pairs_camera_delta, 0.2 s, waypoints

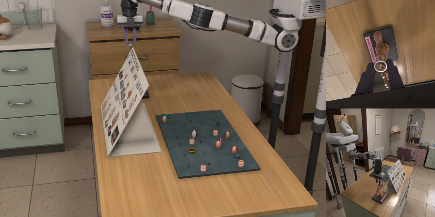R -147 -304 2007, 1 92 38, 99 -8 15, 24. Base. Camera 825, 0 -90 -43

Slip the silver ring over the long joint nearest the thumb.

position x=+0 y=+13 z=+8 rotation rx=-5.0 ry=+0.3 rz=-0.6 grip=-24 | base forward=+0 left=+0 turn_left=+0.0
